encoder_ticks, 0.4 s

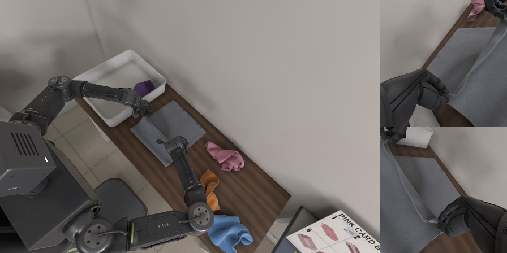R joints 76 40 -91 106 54 -67 57, 518 -103 874, -17 -5 -99, 95 27 -17, 0, tips 13 35 103, 18 48 105, 4 48 105, -11 43 103, -24 45 92. L joints 59 46 -69 107 51 -73 42, 524 155 874, -16 5 -99, -95 27 17, 0, tips 13 -37 102, 17 -47 104, 4 -48 104, -11 -44 102, -23 -46 92. Torso joints 709. Base. Camera 225 -315 1828, 40 23 -89, 69 -71 13
2914,2508,1009,3257,2662,1286,2698,0,13,35,103,18,48,105,4,48,105,-11,43,103,-24,45,92,2722,2570,1260,3260,2631,1218,2526,0,13,-37,102,17,-47,104,4,-48,104,-11,-44,102,-23,-46,92,709,0,0,2048

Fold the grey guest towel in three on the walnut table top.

2904,2536,1008,3337,2637,1258,2745,0,14,46,99,17,40,102,4,45,103,-11,44,102,-23,45,92,2699,2605,1261,3341,2614,1200,2570,0,14,-43,99,17,-42,102,4,-47,103,-11,-44,102,-23,-47,92,709,26,0,2049
